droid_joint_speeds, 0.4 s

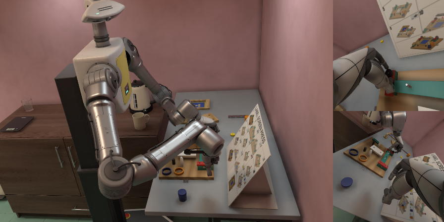R joints 12 63 -24 123 87 -67 -43, 465 -300 150, 0 0 -100, 13 99 0, 17, tips 16 27 122, 17 75 123, 7 47 80, -11 43 71. L joints 24 22 -66 111 -7 -100 92, 499 68 60, 0 0 -100, -93 -37 0, 17, tips 16 -27 122, 17 -74 123, 6 -47 80, -11 -44 72. Torso joints 910. Base. Camera 399 -1259 922, -7 89 -45, 99 3 -11

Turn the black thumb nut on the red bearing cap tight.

[0.00, 0.00, 0.00, 0.00, 0.01, 0.00, -0.01, 0.83, 0.000, 0.000, 0.000, 0.000, 0.000, 0.000, 0.000, 0.000, 0.000, 0.000, 0.000, 0.000, 0.00, -0.01, 0.00, 0.00, 0.00, -0.01, 0.00, 0.83, 0.000, 0.000, 0.000, 0.000, 0.000, 0.000, 0.000, 0.000, 0.000, 0.000, 0.000, 0.000, 0.000, 0.000, 0.000, 0.000]
